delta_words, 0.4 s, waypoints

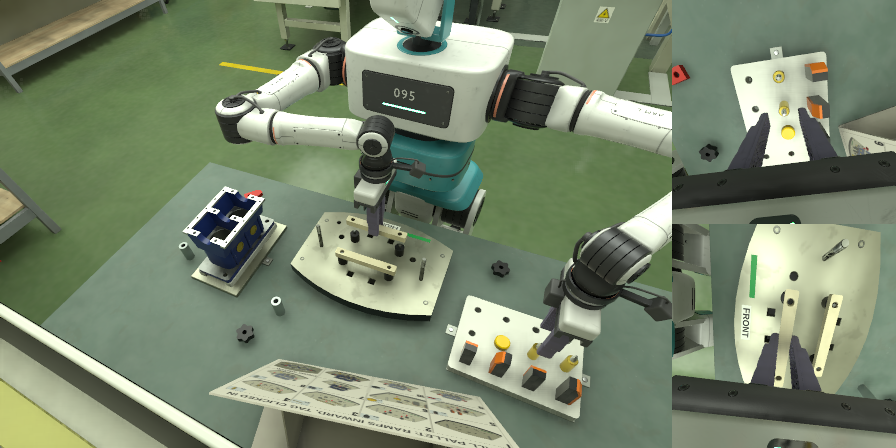R 39 673 578, -1 100 0, -44 0 -90, 17. L 338 688 293, 0 100 0, -43 0 -90, 45. Base. Camera 796, -6 75 66, 100 8 0

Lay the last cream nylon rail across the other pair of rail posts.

R right 2 down 19 ccw 1 close 17 L left 1 B500500500
